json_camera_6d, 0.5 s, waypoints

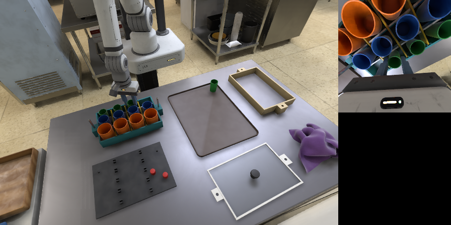R -184 -46 823, 7 65 76, -98 -8 16, 35. Base. Camera 649, -7 -64 -76
{"arm": {"position": [-0.184, -0.046, 0.823], "rotation": [-0.161, 0.760, -0.629, -0.984, -0.078, 0.158], "gripper": 0.035}, "base": [0.000, 0.000, 0.000]}

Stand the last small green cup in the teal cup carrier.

{"arm": {"position": [-0.184, -0.043, 0.826], "rotation": [-0.161, 0.760, -0.630, -0.984, -0.078, 0.158], "gripper": 0.050}, "base": [0.000, 0.000, 0.000]}
